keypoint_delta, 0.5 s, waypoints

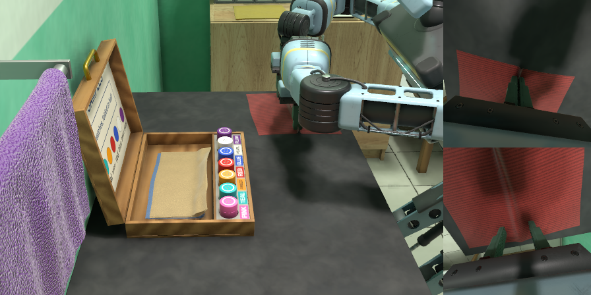R 201 663 1386, 0 100 1, -100 0 -2, 46. L 205 666 1199, 0 100 0, -100 0 -4, 2. Base. Camera 680, 0 53 85, 100 0 0

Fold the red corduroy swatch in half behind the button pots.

R501505500498500500498500500 L500502500503500500494500499 B500500500
